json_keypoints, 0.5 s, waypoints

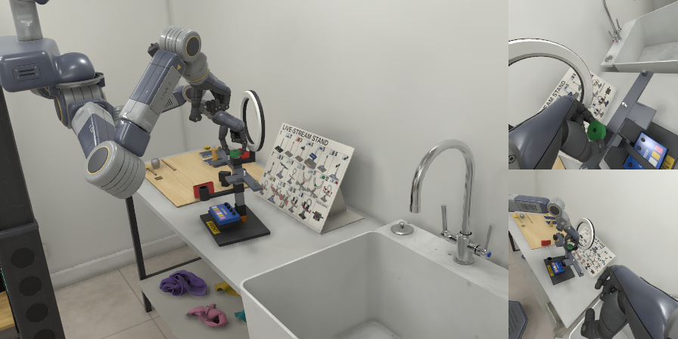R 347 -332 492, -7 16 -98, 91 42 0, 23, tips 16 20 107, 17 74 107, 6 43 74, -10 40 66, -22 39 59. L 579 -17 273, 0 0 -100, -82 57 0, 18, tips 15 -24 124, 15 -70 125, 6 -44 66, -10 -40 59, -21 -40 53. Base. Camera -167 -1476 828, 45 82 -36, 86 -51 -8
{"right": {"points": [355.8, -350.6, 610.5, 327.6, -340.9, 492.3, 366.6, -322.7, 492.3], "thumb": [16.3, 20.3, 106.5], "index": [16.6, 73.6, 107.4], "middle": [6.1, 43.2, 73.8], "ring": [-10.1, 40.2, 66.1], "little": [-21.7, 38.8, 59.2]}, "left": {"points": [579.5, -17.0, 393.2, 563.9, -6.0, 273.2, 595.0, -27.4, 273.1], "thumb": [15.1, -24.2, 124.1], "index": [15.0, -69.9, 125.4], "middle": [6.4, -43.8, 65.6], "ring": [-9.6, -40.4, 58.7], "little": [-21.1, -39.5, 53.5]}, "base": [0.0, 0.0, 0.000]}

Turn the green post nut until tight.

{"right": {"points": [355.8, -351.5, 610.2, 327.7, -341.8, 492.0, 366.5, -323.7, 492.0], "thumb": [16.5, 20.7, 106.6], "index": [16.5, 74.2, 108.4], "middle": [6.1, 43.6, 73.5], "ring": [-10.1, 40.2, 65.8], "little": [-21.5, 38.9, 58.7]}, "left": {"points": [581.3, -16.8, 393.4, 579.4, 2.2, 273.3, 581.9, -37.0, 273.5], "thumb": [15.1, -22.3, 124.0], "index": [15.1, -71.9, 125.4], "middle": [6.4, -43.8, 65.4], "ring": [-9.7, -41.0, 57.5], "little": [-20.8, -40.0, 52.8]}, "base": [-0.2, -0.5, 0.000]}
